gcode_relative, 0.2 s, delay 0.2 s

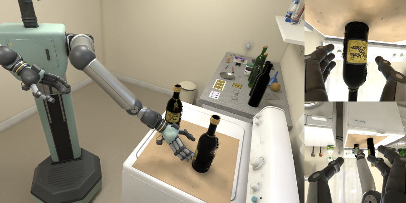R 418 105 281, 37 70 -61, -89 46 0, 54, tips 0 -36 145, 23 58 147, 0 36 147, -23 58 147. L 682 639 108, 51 72 -47, -81 58 1, 95, tips 0 57 145, 23 -55 147, 0 -55 147, -23 -55 147. Camera 1198 233 731, -78 31 -54, 31 95 8

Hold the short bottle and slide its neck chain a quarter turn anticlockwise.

T1 G91 G1 X0.1 Y0.6 Z-0.1 A0.0 B0.0 C0.0 S54.3
T2 G91 G1 X13.5 Y19.0 Z-12.5 A0.0 B0.0 C0.0 S95.1
